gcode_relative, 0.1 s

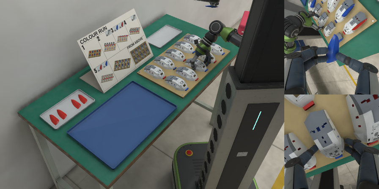R 357 105 24, 4 1 -100, 42 -91 1, 68, tips 0 -43 145, 12 42 146, -12 42 147. L 646 -4 226, -62 9 -78, 78 1 -62, 17, tips 0 18 129, 12 -16 130, -12 -16 131. Base. Camera -892 500 1050, 71 -4 -70, -5 -100 0

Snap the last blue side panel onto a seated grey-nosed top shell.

T1 G91 G1 X0.0 Y0.0 Z0.0 A0.0 B0.0 C0.0 S58.2
T2 G91 G1 X0.0 Y0.0 Z0.0 A0.0 B0.0 C0.0 S14.2
